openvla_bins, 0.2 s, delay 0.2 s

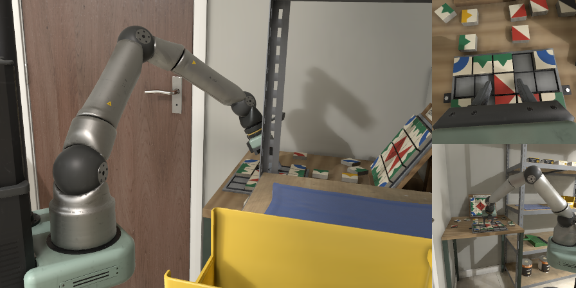R 186 76 1285, 46 88 10, -27 25 -93, 56. Base. Camera 443, 3 -96 -27

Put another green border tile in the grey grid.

162 122 140 132 127 138 130 128 128 128
